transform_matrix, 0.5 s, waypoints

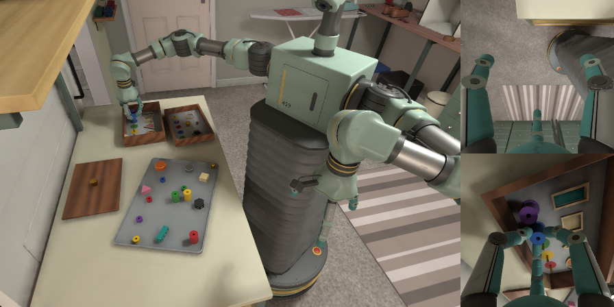R 377 -689 49, 0 0 -100, -26 96 0, 22, tips 0 -18 147, 17 10 146, -17 9 147. L 364 268 240, 0 0 -100, 0 -100 0, 142, tips 0 82 147, 71 -41 147, -71 -41 147. Base. Camera 802 388 764, -53 -53 -66, -72 69 3
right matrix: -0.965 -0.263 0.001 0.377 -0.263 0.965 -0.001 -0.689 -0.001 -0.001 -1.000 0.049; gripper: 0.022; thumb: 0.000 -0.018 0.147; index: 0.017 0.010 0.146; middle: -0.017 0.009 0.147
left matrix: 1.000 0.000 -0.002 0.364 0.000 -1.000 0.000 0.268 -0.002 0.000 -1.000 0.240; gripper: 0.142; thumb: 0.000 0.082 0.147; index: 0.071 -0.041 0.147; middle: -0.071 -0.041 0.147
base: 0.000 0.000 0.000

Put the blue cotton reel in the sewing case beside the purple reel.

right matrix: -0.965 -0.262 0.001 0.377 -0.262 0.965 -0.001 -0.689 -0.001 -0.001 -1.000 0.048; gripper: 0.028; thumb: 0.000 -0.022 0.147; index: 0.020 0.012 0.146; middle: -0.021 0.011 0.147
left matrix: 1.000 0.000 -0.001 0.363 0.000 -1.000 -0.001 0.268 -0.001 0.001 -1.000 0.240
